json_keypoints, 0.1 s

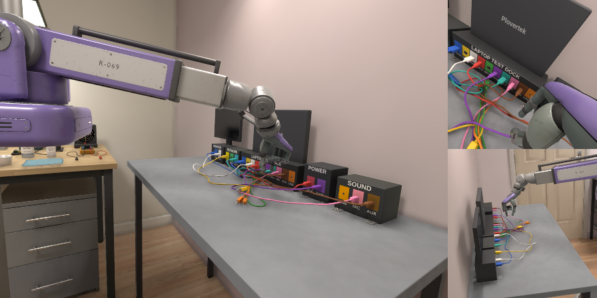R 677 -76 89, -9 20 -98, 97 26 -4, 6, tips 15 30 122, 15 66 123, 6 36 86, -8 32 78, -18 32 70. Base. Camera 284 -716 248, 35 93 -14, 94 -34 5
{"arm": {"points": [687.7, -99.7, 206.4, 664.3, -79.5, 89.7, 689.6, -72.7, 88.7], "thumb": [14.9, 29.7, 122.0], "index": [15.3, 66.0, 122.7], "middle": [6.0, 36.1, 86.4], "ring": [-8.3, 31.8, 78.2], "little": [-18.1, 32.4, 70.4]}, "base": [0.0, 0.0, 0.000]}

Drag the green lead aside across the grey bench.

{"arm": {"points": [689.5, -105.6, 205.7, 665.4, -86.9, 88.9, 690.8, -79.4, 87.9], "thumb": [15.1, 29.6, 122.0], "index": [15.1, 66.2, 123.2], "middle": [5.7, 36.5, 86.2], "ring": [-8.3, 31.2, 77.3], "little": [-17.8, 32.0, 70.2]}}
